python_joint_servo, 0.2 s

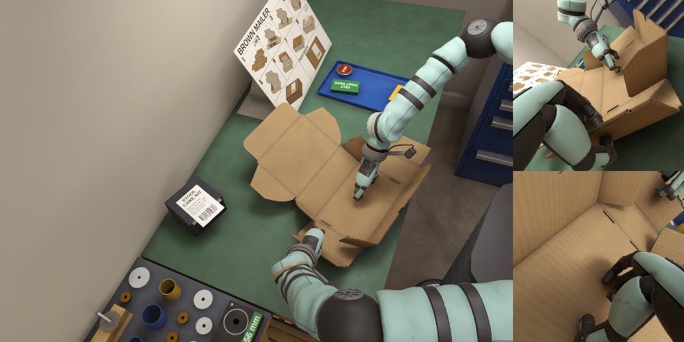R joints 73 37 -99 84 104 -34 -17, 442 -52 2, -2 -12 -99, 17 98 -12, 28, tips 13 11 90, 13 66 90, 6 37 62. L joints 86 57 -126 88 18 34 40, 464 187 61, 6 -24 -97, -23 94 -25, 0, tips 13 -23 93, 18 -34 86, 5 -37 55. Torso joints 337. Base. Camera 247 565 996, 41 -43 -81, -83 -54 -13
right.servo_j([1.279, 0.650, -1.722, 1.474, 1.813, -0.590, -0.295])
right.gripper.move(0.028)
right.move_thumb(0.013, 0.011, 0.090)
right.move_index(0.013, 0.066, 0.090)
right.move_middle(0.006, 0.037, 0.062)
left.servo_j([1.496, 1.000, -2.198, 1.531, 0.306, 0.595, 0.706])
left.gripper.move(0.000)
left.move_thumb(0.013, -0.023, 0.093)
left.move_index(0.018, -0.034, 0.086)
left.move_middle(0.005, -0.037, 0.055)
torso.move(0.337)
base.move(0.000, 0.000, 0.000)

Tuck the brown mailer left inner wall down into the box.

right.servo_j([1.275, 0.628, -1.734, 1.445, 1.811, -0.601, -0.289])
right.gripper.move(0.037)
right.move_index(0.010, 0.082, 0.095)
left.servo_j([1.638, 0.982, -2.272, 1.617, 0.316, 0.513, 0.830])
left.move_thumb(0.016, -0.038, 0.082)
left.move_index(0.020, -0.025, 0.080)
left.move_middle(0.005, -0.037, 0.054)
